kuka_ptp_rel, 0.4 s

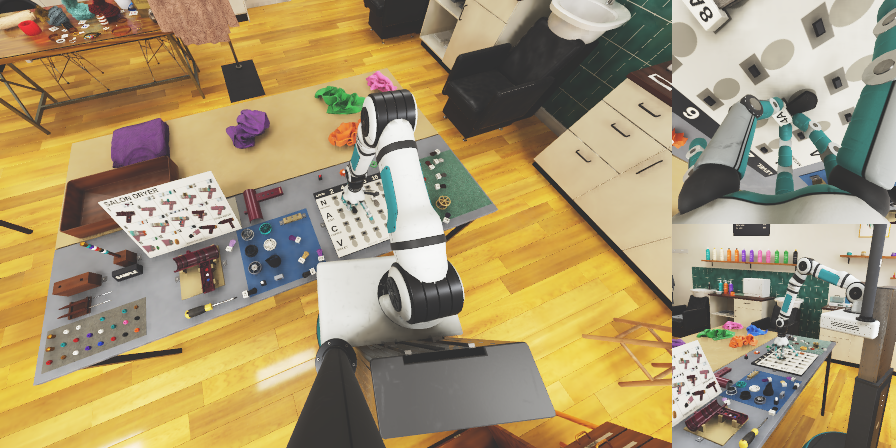R joints -6 63 100 -4 17 -101, 551 43 841, 0 -2 -100, -35 94 -2, 22, tips 0 -15 148, 112 -36 129, 10 17 146, -11 19 147, -112 -36 129. Torso joints 875. Base. Camera 4 182 1799, 42 -4 -90, -10 -100 0

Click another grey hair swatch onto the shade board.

PTP_REL {A1 0.08, A2 2.25, A3 -1.63, A4 -0.06, A5 -0.58, A6 -0.01}
GRIP(7.6)
